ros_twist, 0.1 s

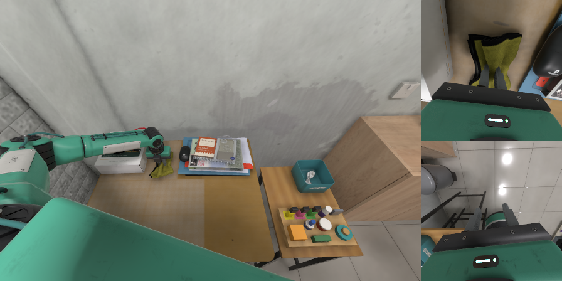R 375 -695 118, 1 1 -100, -89 -46 -1, 50. L 538 411 19, 2 1 -100, 31 -95 0, 12. Base. Head 17 49. Camera 127 21 778, 63 20 -75, 29 -96 0

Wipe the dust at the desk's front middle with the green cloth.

right_twist: {linear: {x: 0.000, y: 0.000, z: 0.000}, angular: {x: 0.00, y: 0.00, z: 0.00}}
right_gripper: {position: 0.050}
left_twist: {linear: {x: -0.189, y: -0.067, z: 0.000}, angular: {x: 0.00, y: 0.00, z: 0.00}}
left_gripper: {position: 0.006}
cmd_vel: {linear: {x: 0.000, y: 0.000}, angular: {z: 0.00}}
head: {pan: 0.00, tilt: 0.00}
